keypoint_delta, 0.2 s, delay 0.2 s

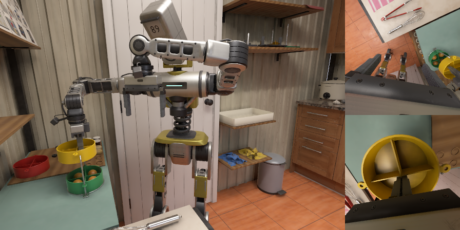R -405 329 776, 0 100 0, -39 0 92, 2. L -95 139 622, 0 100 0, -97 0 24, 110. Base. Camera 503, -1 23 97, 100 3 0

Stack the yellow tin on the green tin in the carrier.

R515502507496499502499499494 L500500500 B500500500
